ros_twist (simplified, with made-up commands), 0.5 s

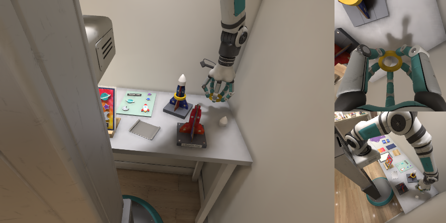R 367 -482 970, 0 -1 -100, -18 -98 1, 53, tips 0 -34 147, 33 -11 146, 21 28 146, -20 28 146, -32 -10 146. Base. Camera -218 -194 1333, 78 -10 -61, -7 -99 7

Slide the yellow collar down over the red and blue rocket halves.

twist: {linear: {x: -0.123, y: 0.112, z: 0.150}, angular: {x: 0.00, y: 0.00, z: 0.00}}
gripper: {position: 0.038}
thumb: {thumb_x: 0.000, thumb_y: 0.000, thumb_z: 0.000}
index: {index_x: 0.000, index_y: 0.000, index_z: 0.000}
middle: {middle_x: 0.000, middle_y: 0.000, middle_z: 0.000}
ring: {ring_x: 0.000, ring_y: 0.000, ring_z: 0.000}
little: {little_x: 0.000, little_y: 0.000, little_z: 0.000}
cmd_vel: {linear: {x: 0.000, y: 0.000}, angular: {z: 0.000}}
